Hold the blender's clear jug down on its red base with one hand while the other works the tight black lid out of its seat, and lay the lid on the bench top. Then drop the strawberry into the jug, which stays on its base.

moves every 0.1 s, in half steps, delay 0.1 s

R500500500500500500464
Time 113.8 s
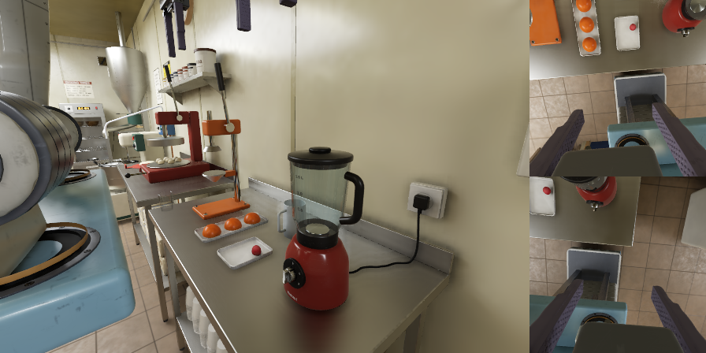C515 R502475330500600500558500419080e438426296 L444462421500600500558500419080e392426377

R506510504504498498500 L515508494500506500500
R517528510508494494500 L539522484501512497500
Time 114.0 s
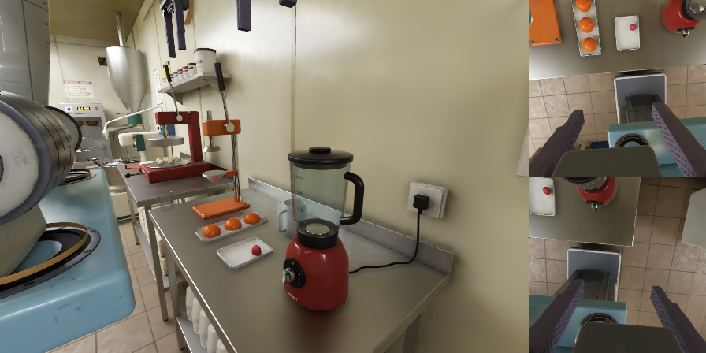C515 R502475330500600500558500419063e438426296 L444462421500600500558500419080e392426377

R534550519513488490500 L568540472503522497500
R548568528517482484500 L594556461502528495500
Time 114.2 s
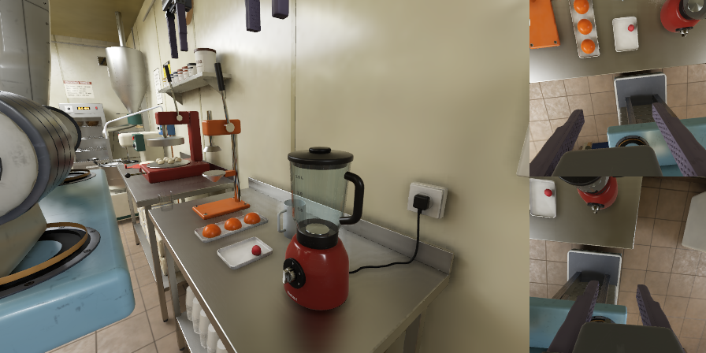C515 R503477330501600502559501420044e438426296 L447464420501600500555500417080e393427377

R557582533523480482500 L609564455504532494500
R561588537525478481500 L618568451504532494500
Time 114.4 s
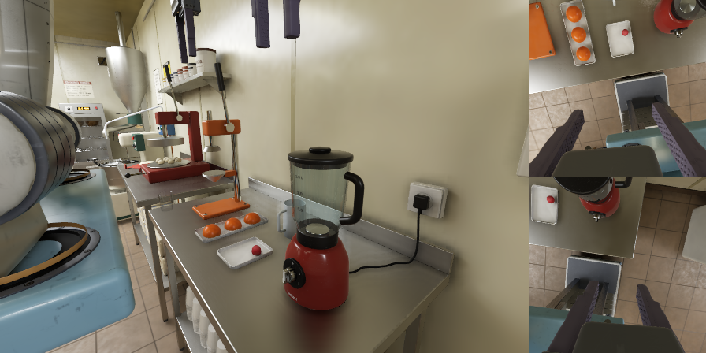C515 R507482332505600507563502423044e438426296 L454468417502600501549500413080e394427377

R561592537526478480500 L619570448504530494500
R561592537526478479500 L621570448501528493500
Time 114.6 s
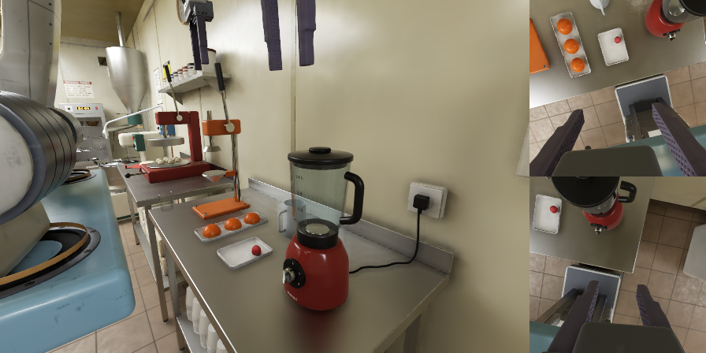C515 R511489335509599514568504427044e438426296 L463473413503600502541501409080e397427378

R561592537528478478500 L621570448501526493500
R561590537528478478500 L622570449501524491500
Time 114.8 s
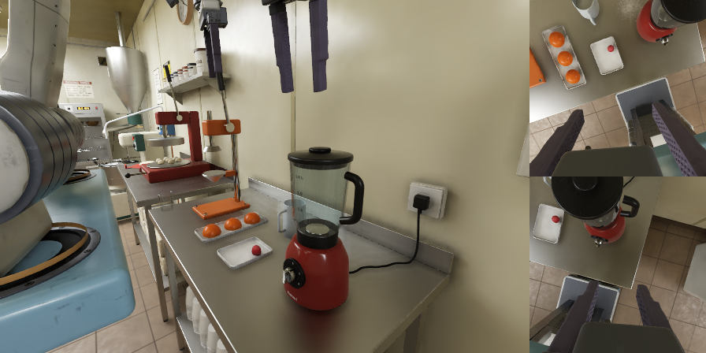C515 R516497339513597522573506431044e440426297 L473479409505600503534501406080e402428379

R561590537526478479500 L622570449501522491500
R561590537526478479500 L622570449501520491500
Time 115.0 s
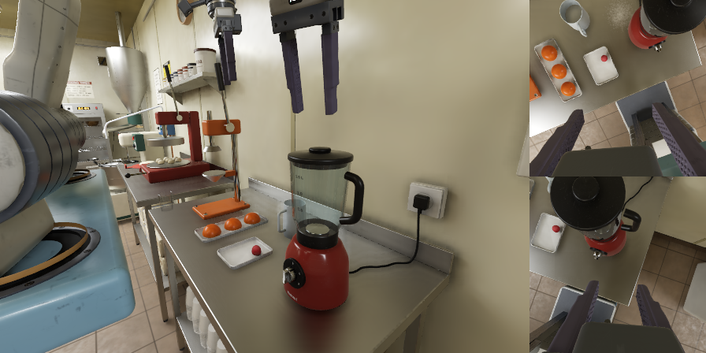C515 R521504342517594530577506437044e442426298 L482484405507600503528501404080e407429380

R561590537526478479500 L619570448501518493500
R561590537526478479500 L619570448501518493500
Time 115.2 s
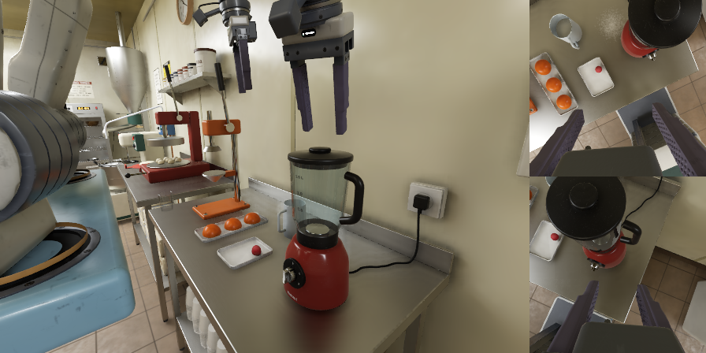C515 R526511345520590538581506442044e447426299 L492490401509600502523500403080e414431380

R560590536526478479500 L619570448501516491500
R560588536526478479500 L622570449501514491500
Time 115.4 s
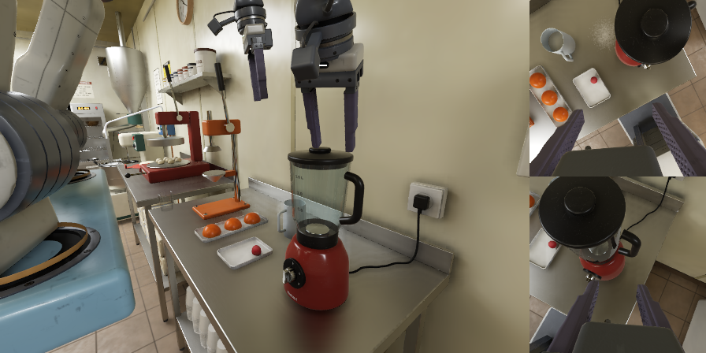C515 R530518348522586545585506447044e453427301 L501495397510599502518501402080e421433380

R559586534526478479500 L620570450501512491500
R558584535526478479500 L619570448501512491500
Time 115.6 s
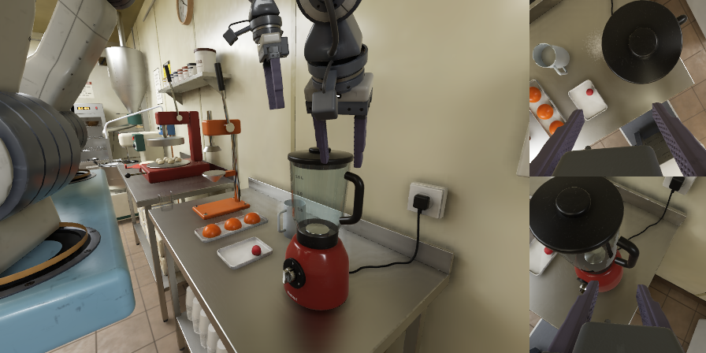C515 R535525351524582553588505453044e461429303 L510501393513599502514500401080e428437380

R553574530522480480500 L608564453500510494500
R543560525517484484500 L590554461500508494500
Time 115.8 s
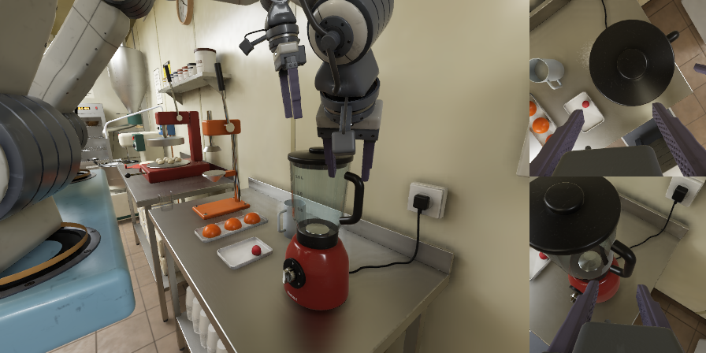C515 R539532353524577559591503459044e470431304 L520506389515599502511500401080e436441379

R530540516512490488500 L562538472
L535520485
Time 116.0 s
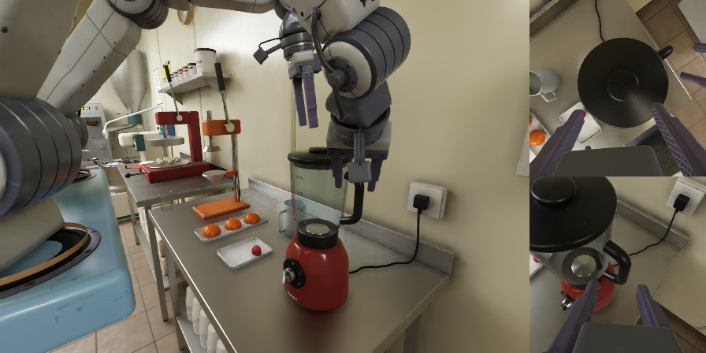C515 R543537355525573564593501463044e478435305 L527510386516599502509500400080e442447379

R508508503
L506502498
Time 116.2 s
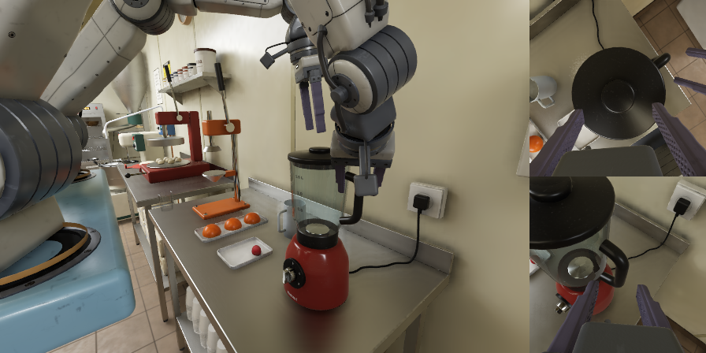C515 R544538356525571566593501464044e481437305 L530512385517599501509500400080e446450378

R501500502
hold
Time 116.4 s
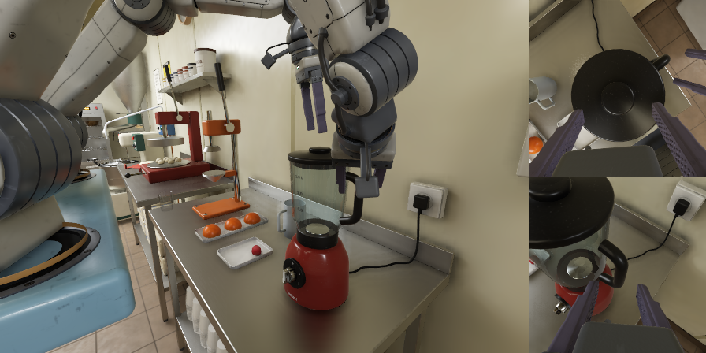C515 R544538356525571566593500464044e482437305 L530512385517599501508500400080e446450378

L500500500500500500486
R504510509 L503512501
R509528522 L507534501
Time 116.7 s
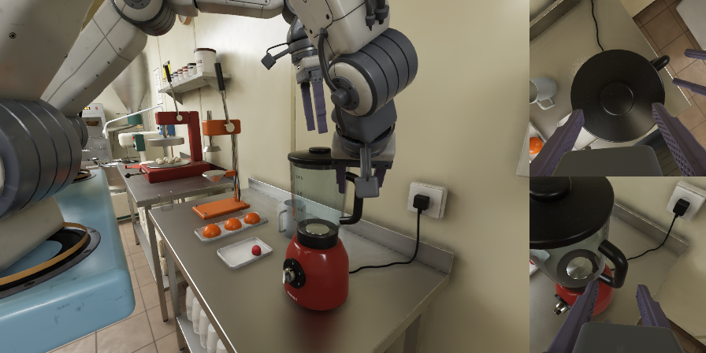C515 R544538356525571566593500464044e482437305 L530512385517599501508500400078e446450378

R517544536 L511550500
R522554543 L513556501
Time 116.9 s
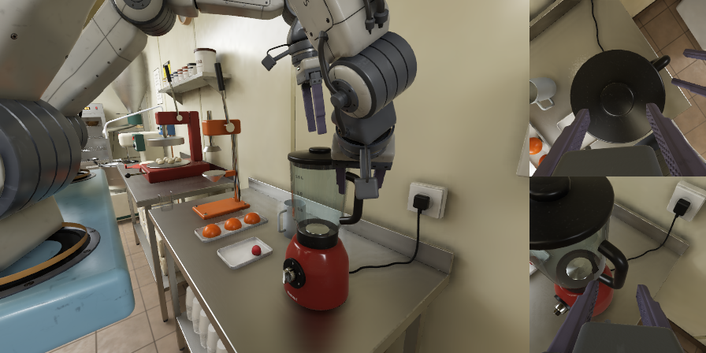C515 R545540357525571566593500464044e483438306 L530514385517599501508500400066e447450378

R520552544 L511550500
R518546538 L509542501
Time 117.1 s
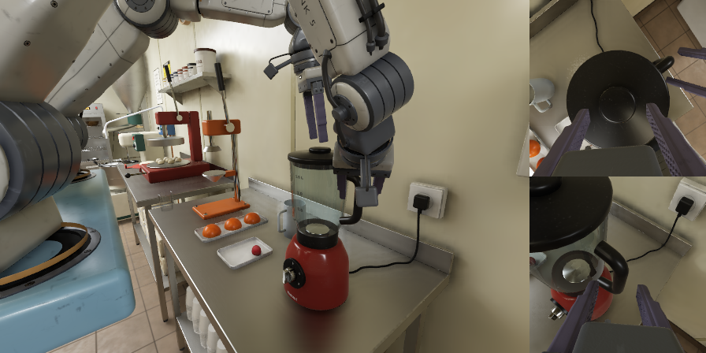C515 R546544360525571566593500464044e487440308 L531518385517599501509500400066e448452378

R512532530 L506530500
R507518517 L504518500
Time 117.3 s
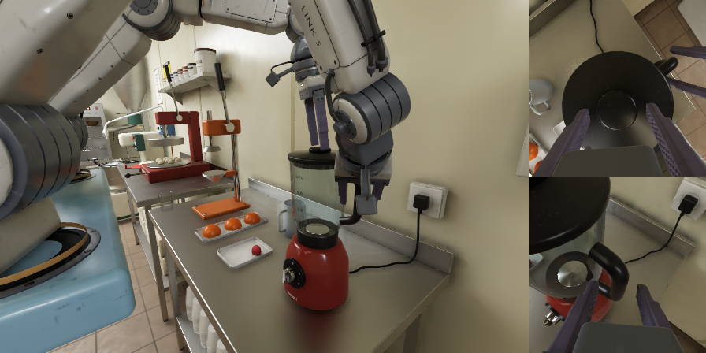C515 R548548364525571566593501464044e490443311 L532522385517599501509500400066e449453378

hold
R499502503500500500460 L500502500499502498460
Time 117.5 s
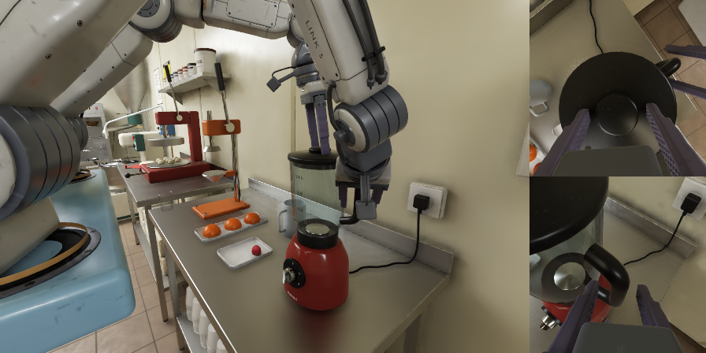C515 R549550365525571566593500464044e492445312 L533524385517599501509500400066e449453378

R501502502500500500460 L500500500500502500460
R500500500500500500460 L499500498500500500460
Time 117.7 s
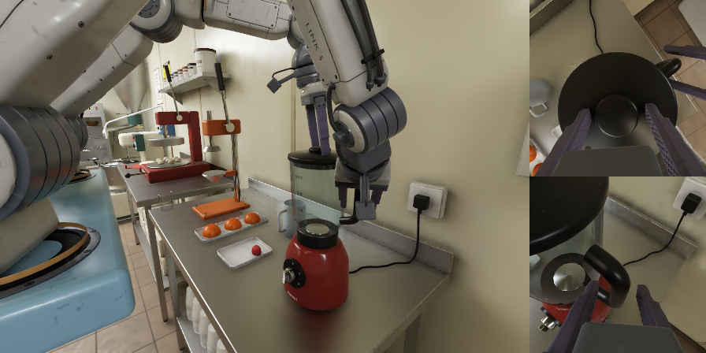C515 R549550366525571566593500464043e492445312 L533524385517599501508500400051e449453378

R500500500500500500483 L499500498500500500490
L499500498500500500490
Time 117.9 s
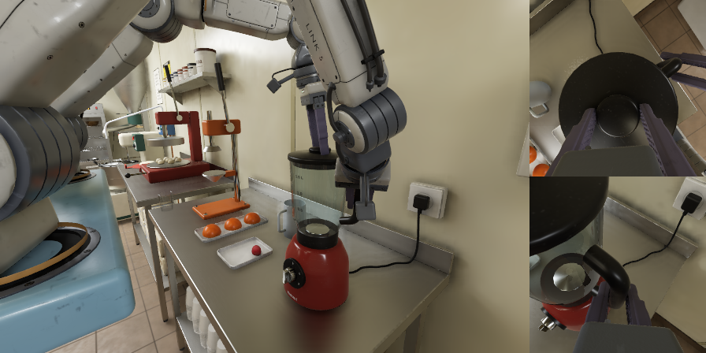C515 R549550366525571566593501464018e492445312 L533524385517599501508500400051e449453378

L499500498500500500490
hold
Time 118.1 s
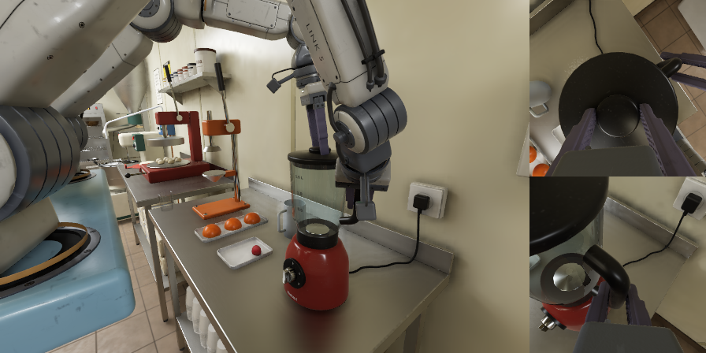C515 R549550366525571566593500464018e492445312 L533524385517599501508500400051e449453378

hold
hold
L500500500
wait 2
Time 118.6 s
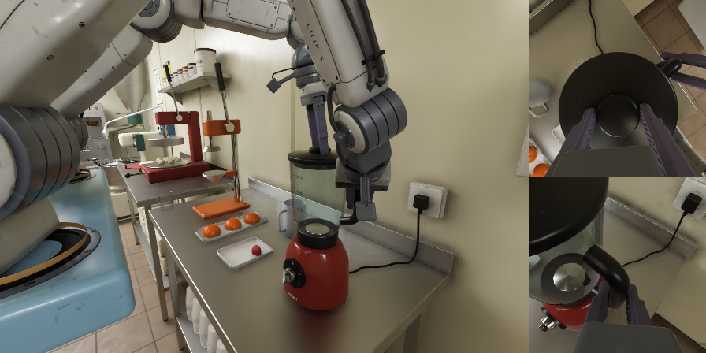C515 R549550366525571566593501464018e492445312 L533524385517599501508500400051e449453378

R500504500497500497500 L500498500497500499500
R500506500493500494500 L500496500495500498500
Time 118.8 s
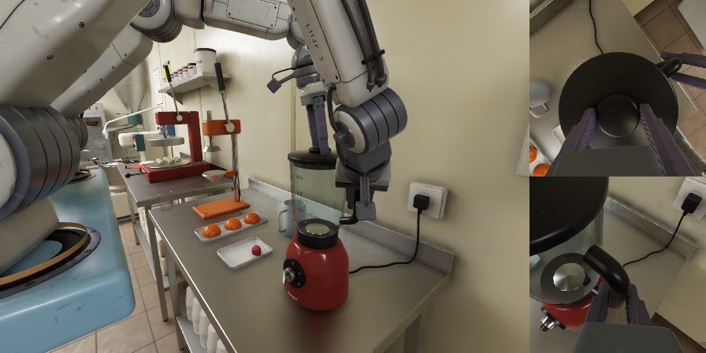C515 R549550366525571566593501464018e492445312 L533524385517599501508500400051e449453378

L500494500492500497500
L500490500487500495500
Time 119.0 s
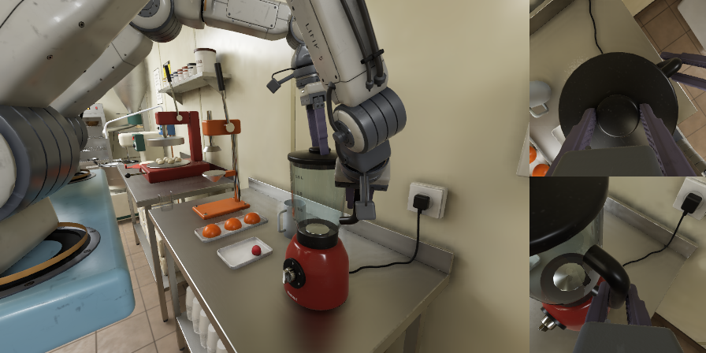C515 R549550366525571566593500464018e492445312 L533524385517598501508500400051e449453378

L500488500484500494500
L500484500482500492500
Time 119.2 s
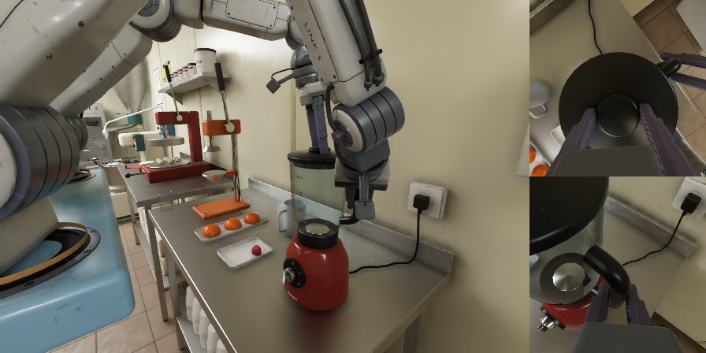C515 R549550366526571565593500464018e492445312 L533524385518598499508498400051e449453379

L500484500485500495500
L500480500488500496500
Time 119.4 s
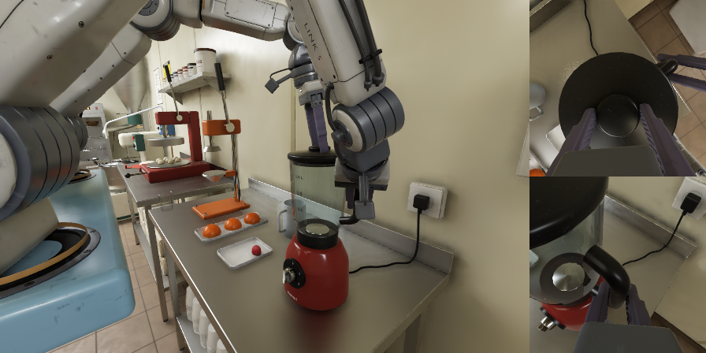C515 R549550366526571565593500464018e492445312 L533523385520598495508494401051e448452380

L499480503
L499478503
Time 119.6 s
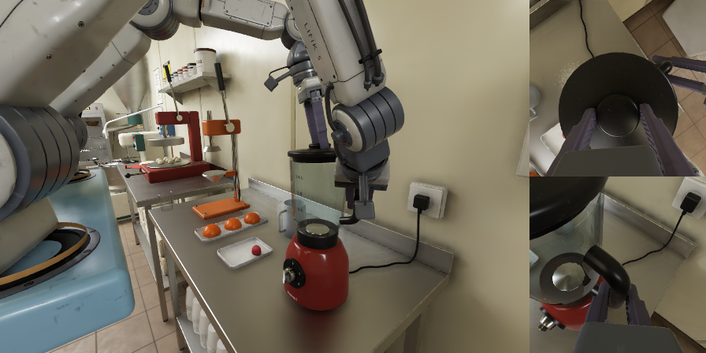C515 R549550366526571565593500463018e492445312 L533521385521597491508490401051e447451381

L500472500504500500500
L500464500510500502500
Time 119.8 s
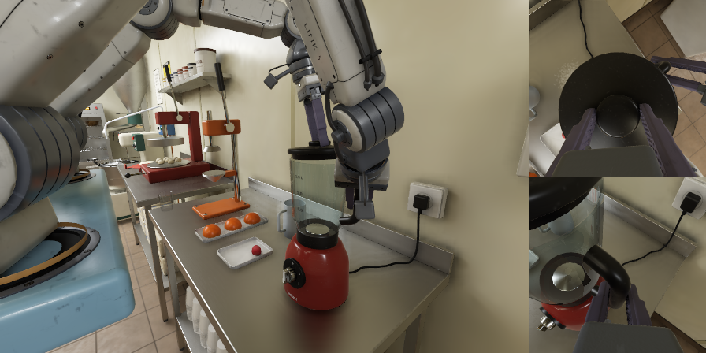C515 R549550366526571565593500463018e492445312 L533520385521597491508489401051e447451381

R500504500499498498500 L501460497516500506500
R500502500502498499500 L501462497518500508500
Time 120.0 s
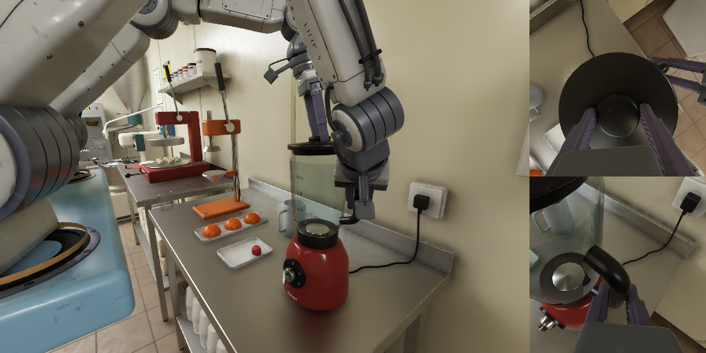C515 R549550366526571565593500463018e492445312 L533517385521598494508492401051e447451381

L501472497516500506500
hold
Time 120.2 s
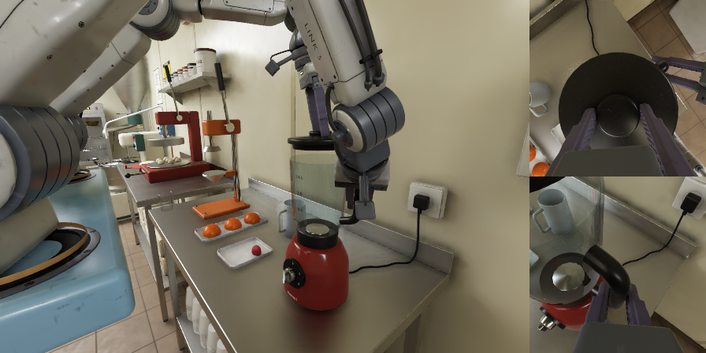C515 R549550366526571565593500464018e492445312 L533514385518598498508497400051e448452379

hold
R498502501500500500500
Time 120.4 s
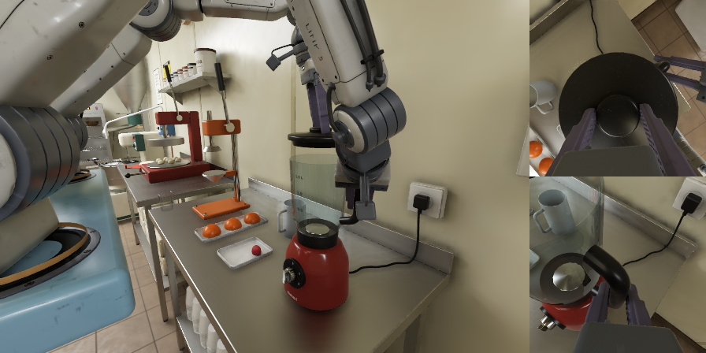C515 R549550366525571566593500464018e492445312 L533513385517598501508500400051e449453378

hold
hold
hold
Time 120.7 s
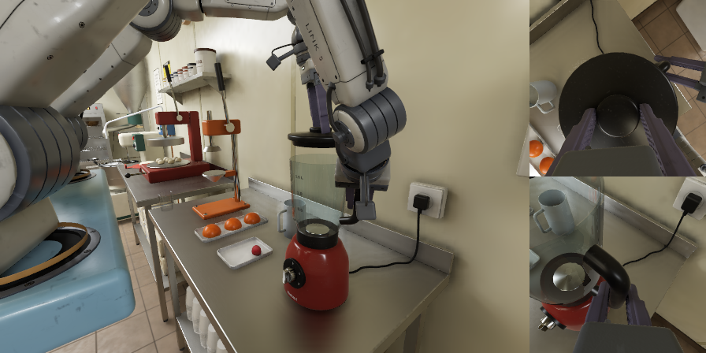C515 R549550366525571566593500464018e492445312 L533513385517599501508500400051e449453378

R500502500500500500526 L468498500
L432498498
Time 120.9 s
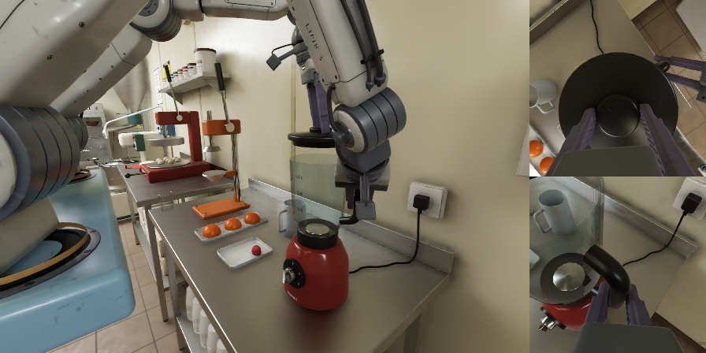C515 R549550366525571566593500464018e492445312 L533513385517599501508500400051e449453378

L391498498
R498496496 L364498496500498500500
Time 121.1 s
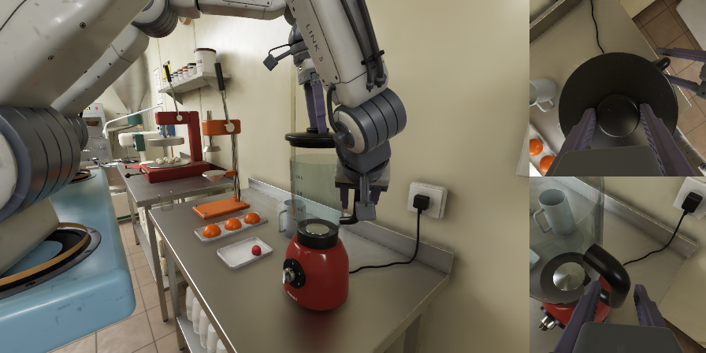C515 R549550366525571566593500464038e492445312 L531513385517599501508500400051e445449378

R492488482 L351502495
R485476463 L345508493
